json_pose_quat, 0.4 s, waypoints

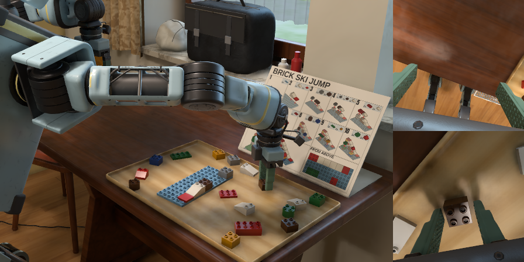R 523 -564 25, 0 0 -100, -65 -76 0, 42. L 431 31 245, 0 0 -100, 0 -100 0, 110. Base. Camera -591 -1144 711, 74 55 -39, 60 -80 2
{"right": {"position": [0.523, -0.564, 0.025], "rotation": [0.001, 0.938, -0.346, 0.000], "gripper": 0.042}, "left": {"position": [0.431, 0.031, 0.245], "rotation": [0.000, 1.000, 0.000, 0.000], "gripper": 0.110}, "base": [0.000, 0.000, 0.000]}

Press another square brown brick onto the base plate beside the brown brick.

{"right": {"position": [0.524, -0.564, 0.023], "rotation": [0.000, 0.938, -0.346, 0.001], "gripper": 0.002}}
